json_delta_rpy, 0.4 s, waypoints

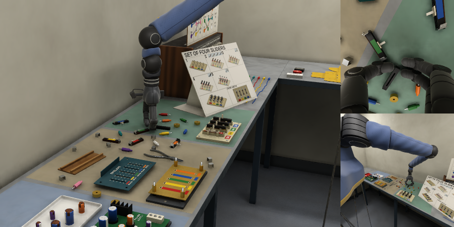R 669 -622 852, 0 0 -100, -2 -100 0, 15, tips 0 -19 159, 15 18 160, -15 19 160. Base. Camera 902 998 1465, -18 -93 -32, -98 18 2

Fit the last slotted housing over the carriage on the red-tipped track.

{"arm": {"position": {"x": 0.2, "y": -0.1, "z": -0.2}, "grip": 0.03, "thumb": {"thumb_x": 0.0, "thumb_y": 4.3, "thumb_z": -0.1}, "index": {"index_x": 0.0, "index_y": -7.5, "index_z": 0.0}, "middle": {"middle_x": 0.0, "middle_y": -6.0, "middle_z": 0.0}}}
